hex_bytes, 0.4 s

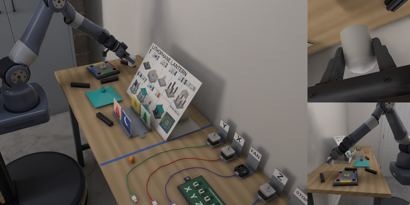R -92 758 1439, 69 70 19, -27 0 96, 45. Base. Camera 850, 3 59 80, 100 -5 0

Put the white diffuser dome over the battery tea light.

A719964286C47EF6C2A6D800800800
